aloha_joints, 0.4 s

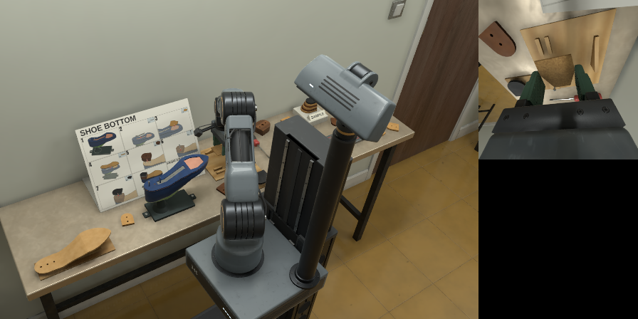R joints 119 46 85 0 48 -116, -200 -459 102, 0 -1 -100, -6 -100 1, 53. Torso joints 529. Base. Camera 639 658 1293, -48 -57 -67, -81 59 7
[2.086, 0.800, 1.491, 0.000, 0.842, -2.029, 0.57, 0.529, 0.000, 0.000, 0.000]

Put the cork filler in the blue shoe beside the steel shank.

[2.105, 0.457, 1.745, -0.007, 0.939, -2.032, 0.46, 0.529, 0.000, 0.000, 0.000]
